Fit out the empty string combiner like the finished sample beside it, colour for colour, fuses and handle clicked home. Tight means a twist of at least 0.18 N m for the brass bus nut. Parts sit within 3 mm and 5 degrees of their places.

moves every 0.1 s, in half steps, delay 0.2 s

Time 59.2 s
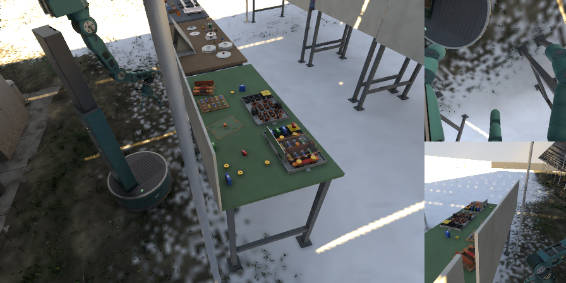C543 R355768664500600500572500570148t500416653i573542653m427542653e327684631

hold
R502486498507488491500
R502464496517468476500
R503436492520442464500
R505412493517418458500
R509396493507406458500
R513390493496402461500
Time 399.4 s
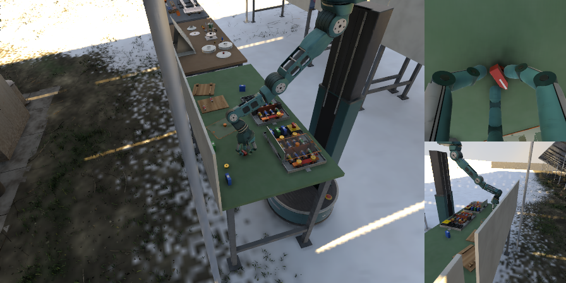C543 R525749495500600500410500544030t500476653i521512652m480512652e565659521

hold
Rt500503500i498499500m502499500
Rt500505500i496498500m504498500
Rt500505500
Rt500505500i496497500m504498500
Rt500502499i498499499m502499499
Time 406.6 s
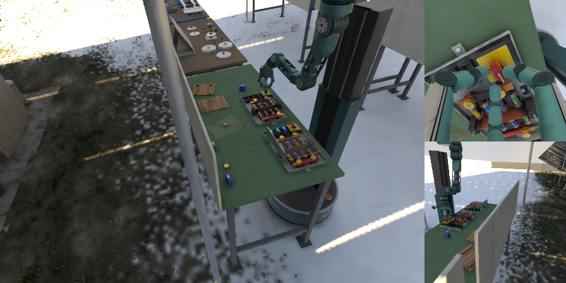C543 R574733631500600500574500433025t500479653i518511652m482511653e615683559

R502500500t500505500i496498500m505497500
R502500500t500505500i496498500m505497500
Rt500505500i496498500m505497500
Rt500506500i496498500m506497499
R500504500t500506500i496498500m506497499
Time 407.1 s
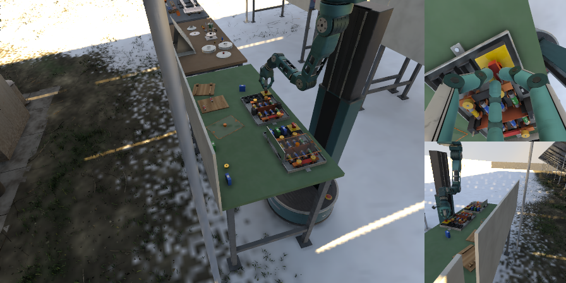C543 R574733631500600500574500433009t500488653i513507652m489506653e615683559

R500508500i496497500
R500516500i495497500
R500522500i495497500
R502528498t500518489i481489486m521488485
R502532496t500531477i466481467m536479466
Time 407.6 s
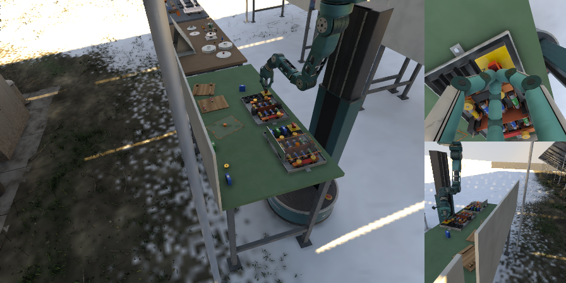C543 R574734631500600501574501433000t500493654i508505653m493504653e615683559

R502532498t500541463i457475445m545474443
R502530496t500540465i458476448m544474445
R505518494
R505508494m544475446
R505506494
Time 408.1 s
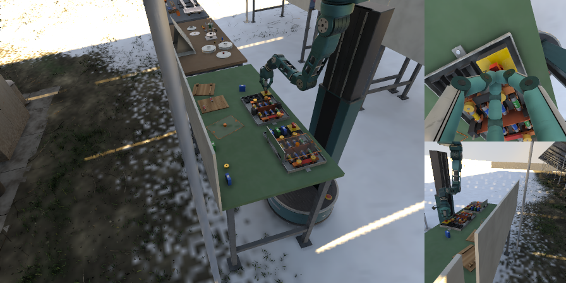C543 R574735631499600502574502433000t500495652i505503651m495503652e615683559

hold
hold
R505496494t500539466i459476450m543475447
R502486496t500529477i467481466m535480464
R500472500t500506493i490494490m511493489
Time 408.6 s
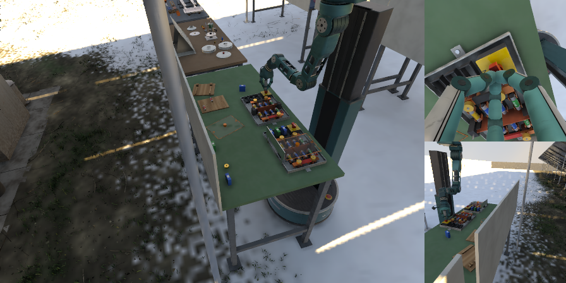C543 R574734631499600501574501433000t500495652i505503651m495503652e615683559

R498468502t500488500i509505500m491505500
R500478500t500487501i511506502m489507501
hold
Ri506503502
R500500500
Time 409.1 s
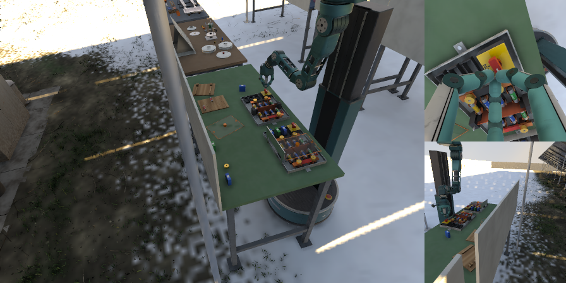C543 R574729631500600500574500433009t500486652i511506651m489506651e615683559

R496500496t500498500i502501500m498501500
R485502472500496500500t500494500i506503500m494503500
R471504440500490500500
R454504406502484502500
R445504383502478502500
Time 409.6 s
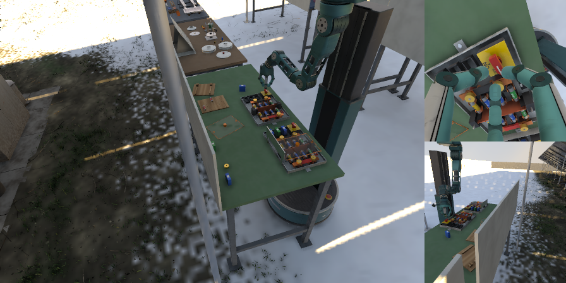C543 R573729629500600500575500434025t500479653i518510653m482510652e615683558

R440506372502472502500
R438506372502468502500
R438506374502464504500
R438506374500460504500
R438508372500454504500
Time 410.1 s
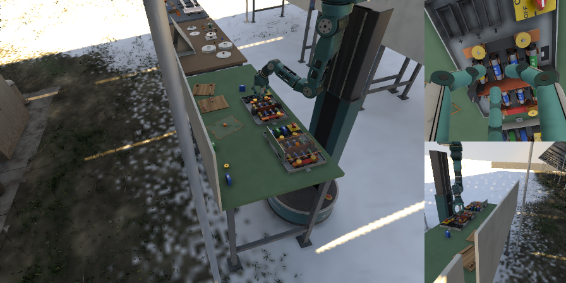C543 R559730600499600503587502451034t500475653i522513653m478513653e620686543

R438506370500452504500
R438506372499452506500
R436506372499452506500
R434506372499454506500
R434506372498456504500
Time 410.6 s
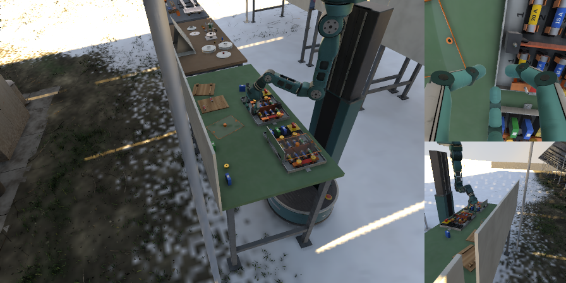C543 R543732567495600503599506488034t500475653i522513653m478513653e624686540

R436506374497458506500
R436506372497460506500
R436506370497464506500
R434504372498466504500
R434506372498468504500
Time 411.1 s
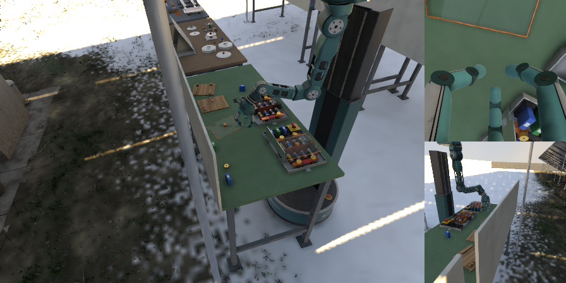C543 R527733534490600500596509527034t500475653i522513653m478513653e615685540

R434506372497468506500
R436506372496468504500
R436504372496468504500
R436510374496470504500
R439520382498474504500
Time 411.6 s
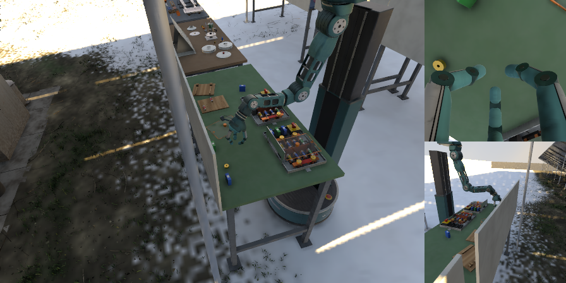C543 R510735501488599496584512553034t500475653i522513653m478513653e596681532

R452532412498482502500
R468538444498488502500
R485526476
R495508493
hold
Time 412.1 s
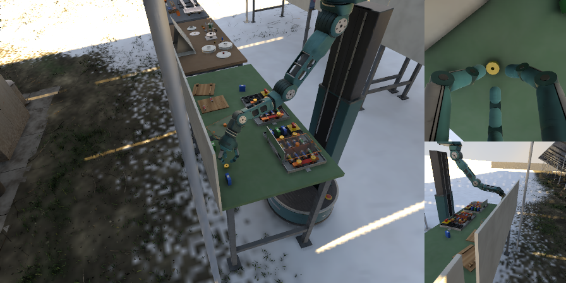C543 R498742475488599492571514569034t500475653i522513653m478513653e575667518

hold
R502516502
R502534500498500502500
R502540498498500504500
R500532500
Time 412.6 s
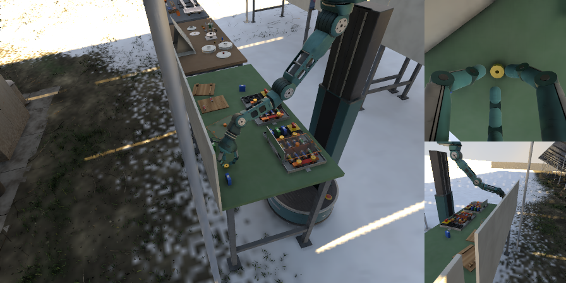C543 R497744474487599491571515569034t500475653i522513653m478513653e573665517

R502518500500500502500
R500506502
hold
hold
R500502500t500503500i497498500m502499501
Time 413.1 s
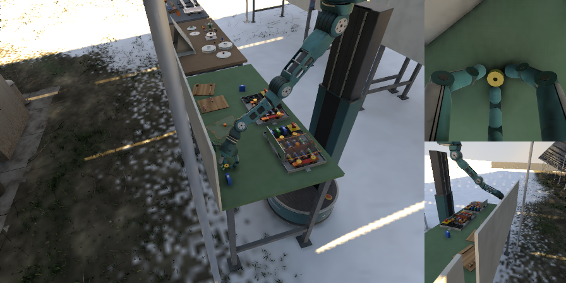C543 R497750474485598490571518569033t500475653i522513653m478513652e569661515

Rt500506500i495497500m503498501
Rm504498501
Rt500504500i496497500m504497500
Rt500503499i496498499m503498499
Rt500507497i490494495m509495496
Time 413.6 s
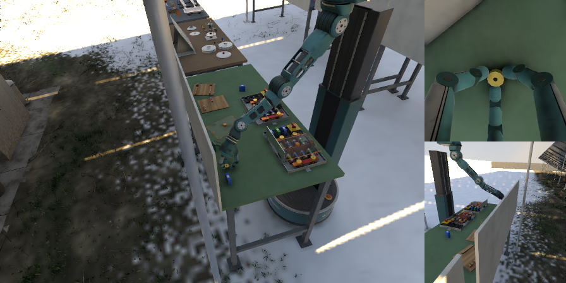C543 R497750474485598490571518569025t500480653i518510653m481511653e569661515

Rt500512494i485491491m514492492
Rt500513494i484491491m516491492
R500496500500498502500
R502476500500488500500m515491492
R504452502500472500500t500511495
R511436511500448500500m516491491
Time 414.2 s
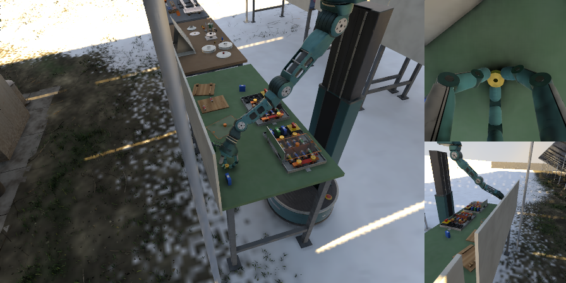C543 R497750474485598490570518569020t500483652i516509652m483510652e570662515

R522434519500428500500
R531444526500416498500
R539458531502412498500
R544472535500412498500
R550478536500418498500
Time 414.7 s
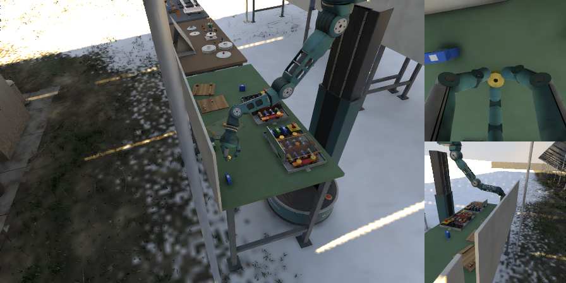C543 R502736477491598485530517594020t500483652i516509652m483510652e573667523

R549484534500434498500
R543488529500452498500
R526494519500474498500
R509496507500490498500
hold
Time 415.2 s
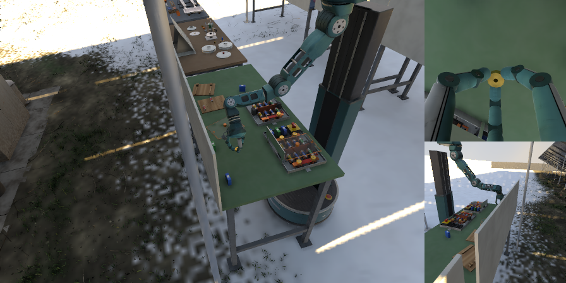C543 R514731486501599483468516593020t500483652i516509652m483510652e571666527

hold
hold
hold
B497500497
B488500487
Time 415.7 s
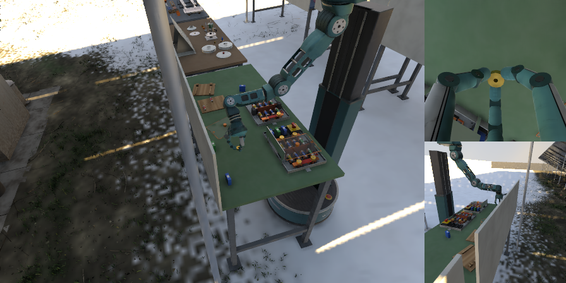C543 R515730487503599484464516592020t500483652i516509652m483510652e570666527

Rt500510495i484492491 B474501472
R503498506 B460502456
Ri484492491 B449502445
Ri484492491 B442503438
Ri484492491 B436504432
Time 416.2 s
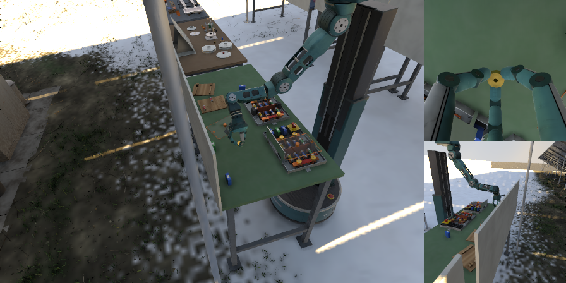C543 R518732499502599484471516594020t500483652i516509652m483510652e577666537

R502498498i484492491 B435504429
Ri484492491 B437504432
Ri484492492 B443503437
Ri484493492m516491491 B450503446
Ri484493492 B460502457
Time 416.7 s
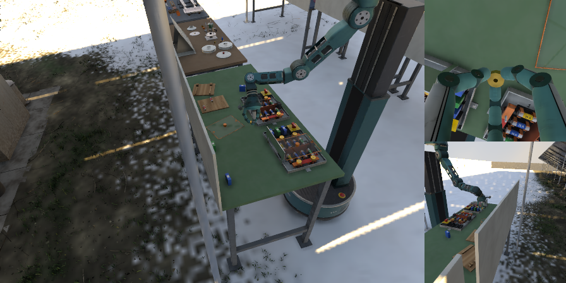C543 R542730542498599483494517598020t500483652i516509652m483510652e607666563

Ri484493491 B473501471
R494504495i484493491 B488501488
R491506495502500498500i484493491
R491506495i484493492
Ri484493492
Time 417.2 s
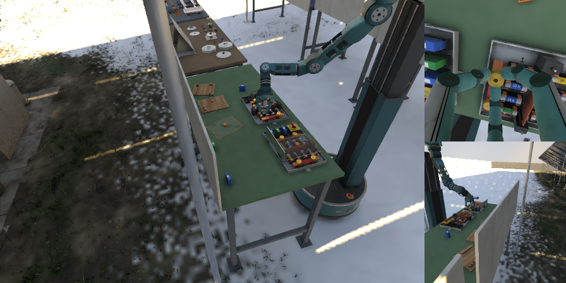C543 R560730562495599484508517598020t500483652i516509652m483510652e626666574

Ri484493492
Ri484493492
Ri484493492
Ri484493492
Ri484493492m516492491
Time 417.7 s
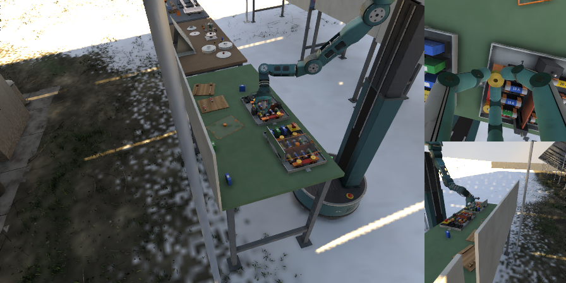C543 R558731561496599485508516598020t500483652i516509652m483510652e626666574

Ri484493492m516492491
Ri484493491m516492491
R508500501500492500500i483493491m516492491 B500500500
R520506504500470500500i483493491m516492491
R530512505500452500500i484493492m516492491
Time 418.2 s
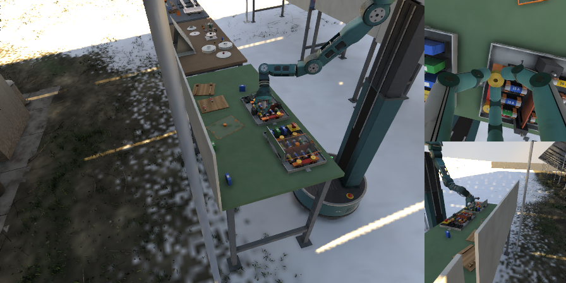C543 R558731561496599485508516598020t500483652i516509652m483510652e626666574

R532516506500448498500i484493492m516492491
R526512505500456498500i484493491m516492491
R516506504500474498500i483493491m516492491
Ri483493492m516492492
Ri483493492m516492492
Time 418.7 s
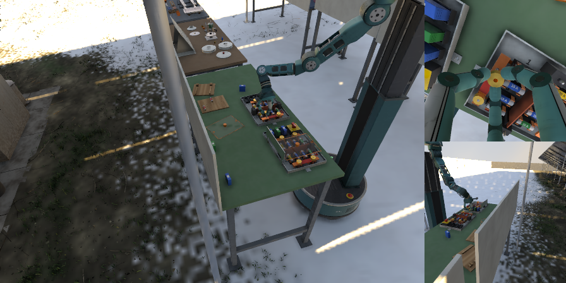C543 R564733563501599484477516596020t500483652i516509652m483510652e621662575

Ri483493492m516492492
Ri483493491m516492491
Ri483493491m516492491
R498502498i483493491m516492491
R498508498502500502500i483493491m516492491
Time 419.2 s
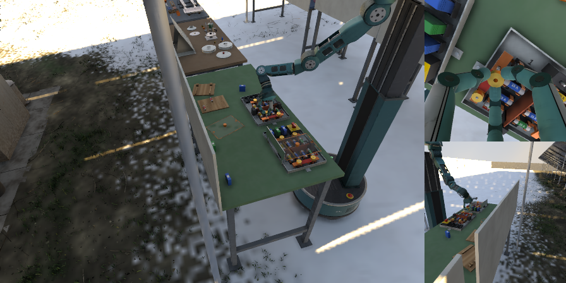C543 R566734563503599484470516594020t500483652i516509652m483510652e621661575

R498514498i483493491m516492491
R498516498i483493491
R498514500i483493491
R500514500i483494491m516492492
R502514500i483494491m516492492
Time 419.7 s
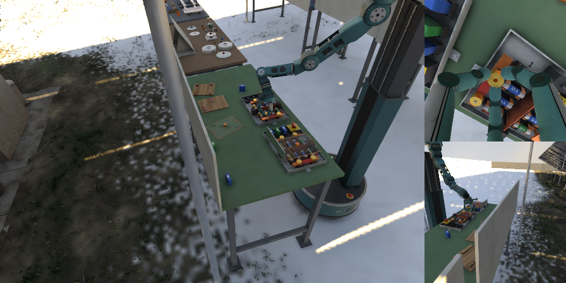C543 R565736562502599485470515594020t500483652i516509652m483510651e620660575

Ri483494491m516492491
Ri483494491m517492491
Ri483494491m517492491
Ri483494491m517492491
R500502500i483494491m517492491
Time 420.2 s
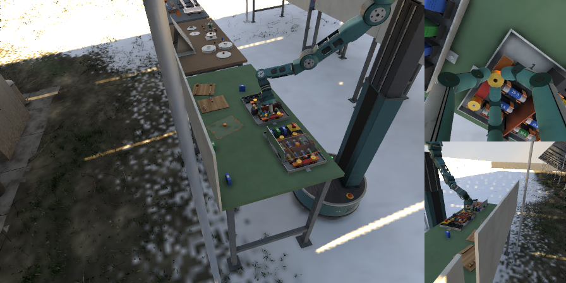C543 R565739562502599485470515594020t500483652i516509652m483510652e619659575

R498510500i483494491m517492491
R498514500500510500500i483494491m517492491
R498510500502534500500i483494492m516492492
R500504500500554502500i483494492m516492492
R500500500500568502500t500509496i485495493m516493493
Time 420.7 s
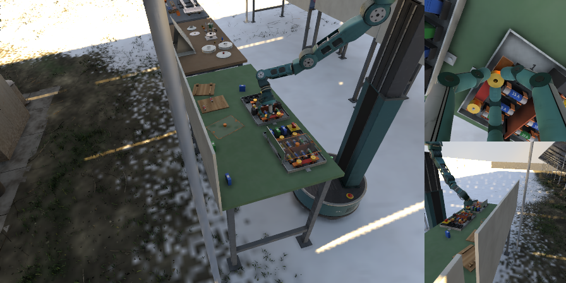C543 R565741562501599485475515596020t500483651i515509652m483510652e618658575

R500500500500582502500t500510496i485495493m516492492
R500500500500592500500t500506497i489497495m513494494
R500500500500598502500t500507497i488497495m513494494
R500500498500600502500t500506497i489497495m513494494
R500500498500600502500t500507497i488497495m513493494
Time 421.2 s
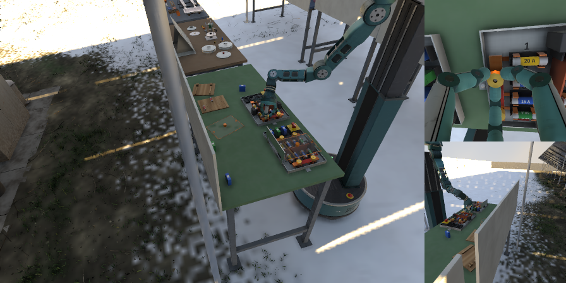C543 R565741563492599488542514590020t500483652i515509652m482510652e639675571

R500500498500598500500t500508497i486496494m515493493
R500502498500592500500t500510496i484495493m516492492
R500502498500584502500t500511495i483495492m517491491
R500500498500556502500i483495492m517491491
R498500500500524502500i483495492m517491491
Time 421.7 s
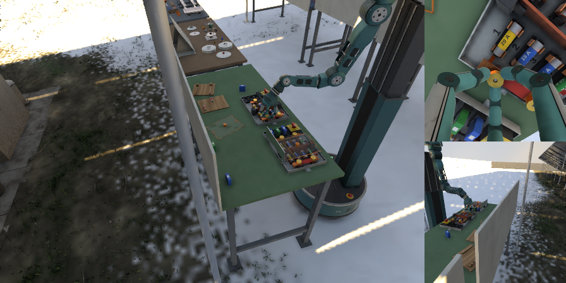C543 R565741563486599499595514527020t500483652i516509652m483510652e655682564

R498500500500506500500i483495491m517492491
Ri483495491m516492491
Ri483495491m517491491
R498500500500498500500t500509496i485495493m515493493
R498496500500486498500t500504499i494498498m506497498
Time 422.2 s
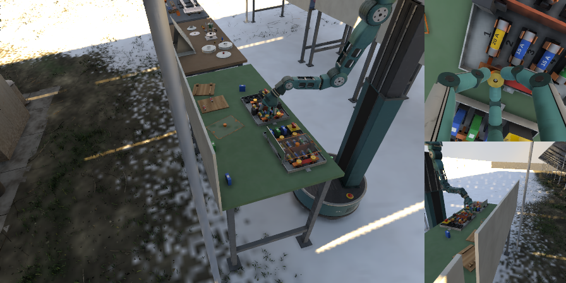C543 R565741563485599502598515509020t500483652i516509652m483510652e657683562

R498490500500472496500t500499500i500500501m499500500
R498490500501446494500t500499500i501500500
R498494500503420492500t500498499i501501499m499501499
R500498500503402490500t500497500i501501499m499501500
R498500500505390491500t500495500i504502499m496502500
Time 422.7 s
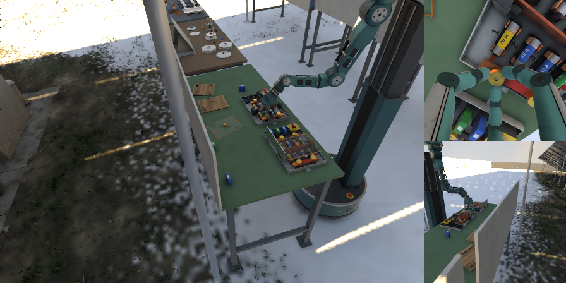C543 R565739563488599499592512536023t500482652i517510653m481511652e655682564

R496500500507382491500t500494500i506503500m496502500
R496500500511378493500t500495500
R498500498511378495500
R502500498512378497500t500498501m499500501
R502498498512380499500
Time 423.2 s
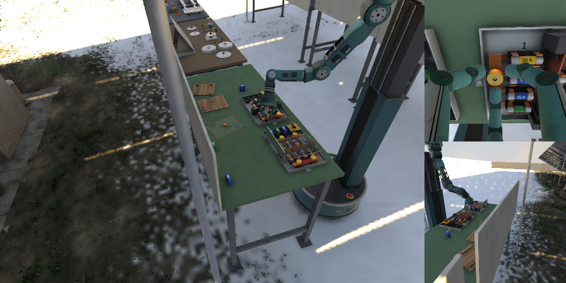C543 R565740563498600499518501598035t500475652i523513652m477513652e636674569

R502498498512380503500
R502498498509378505500
R504500500509378507500
R502500500505380507500
R500500500504380504500
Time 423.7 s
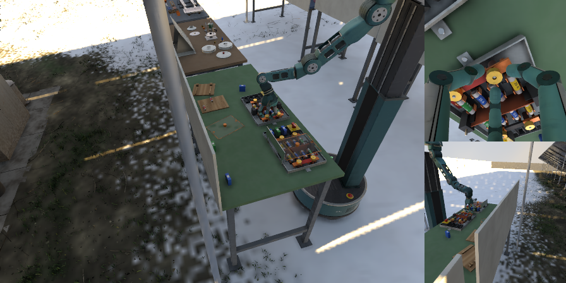C543 R565739563492600505422490561037t500473653i524514652m477513653e620662567

R498498500502378500500
R500500502502378498500
R500500500500380498500
R500502500500380500500
R500500500500378500500
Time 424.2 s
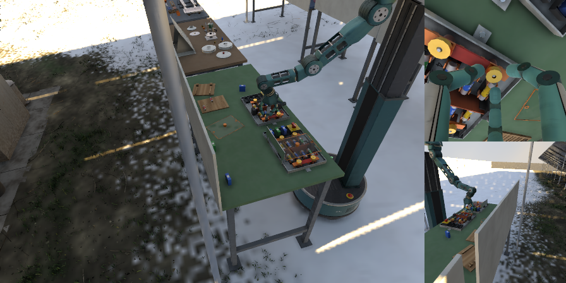C543 R565740563489599495410488459037t500473653i524514652m477513653e619661561

R500500502502378500500
R500500500502378500500
R500504500500378500500
R500506500500378500500
R500508500500380500500
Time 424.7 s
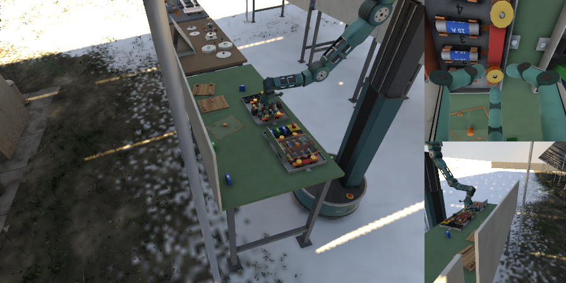C543 R565740563499599488494488401037t500473653i524514652m477513653e628669558

R500508500502398500500
R500504500502442502500
R500500500500480502500
hold
hold
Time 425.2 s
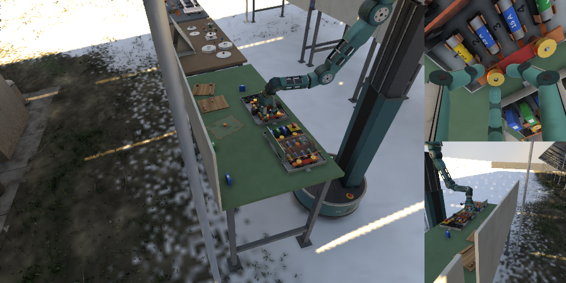C543 R565741563508599492567488427037t500473653i524514652m477513653e638675559

Rt500505500i497498501m505497500
Rt500506500
Rt500506500i496497500m505497500
Rt500505500i494497500m504498500
Rt500503499i496498499m503498499
Rt500506497i492495496m508495496
